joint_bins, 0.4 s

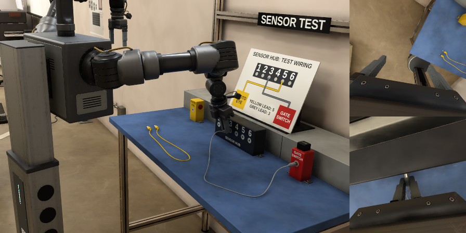R joints 99 32 -115 92 -63 -11 -18, 622 -283 928, 31 -7 -95, -22 -98 0, 13. L joints 147 33 -140 89 -81 45 129, 510 388 1236, 0 0 -100, 0 -100 0, 110. Torso joints 757. Base. Camera -559 -1304 1478, 62 72 -31, 76 -65 2

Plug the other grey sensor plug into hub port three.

129 129 128 135 127 125 133 0 129 129 128 130 128 127 129 255 128 128 128 128
